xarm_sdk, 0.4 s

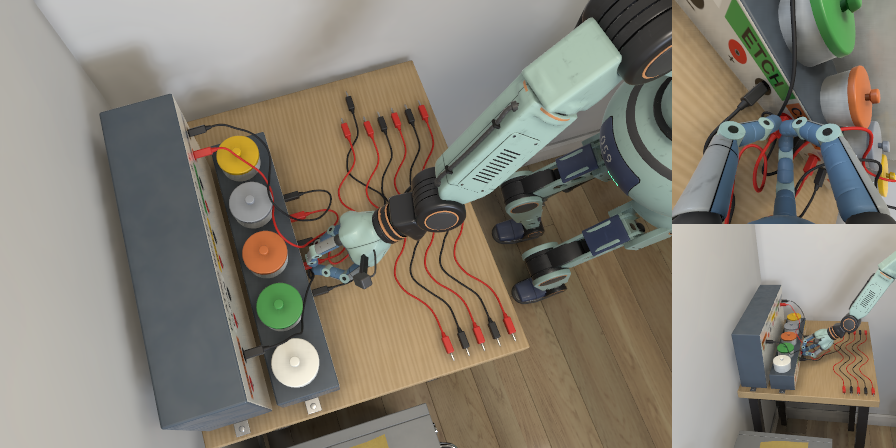R 660 103 48, 78 2 -63, 34 -86 39, 2, tips 0 -12 146, 2 1 141, -10 9 146. Camera 668 385 1026, -6 -33 -94, -97 22 -2
arm.set_servo_cartesian([660.3, 102.5, 47.9, 148.4, -42.1, 43.9])
arm.set_gripper_position(15)
arm.move_thumb(0.0, -11.8, 145.7)
arm.move_index(2.1, 1.3, 140.9)
arm.move_middle(-10.2, 8.7, 145.8)

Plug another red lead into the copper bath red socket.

arm.set_servo_cartesian([604.0, 102.7, 79.4, 148.4, -42.1, 50.1])
arm.set_gripper_position(136)
arm.move_thumb(0.0, -19.0, 146.8)
arm.move_index(16.2, 9.4, 146.9)
arm.move_middle(-16.7, 9.2, 146.8)
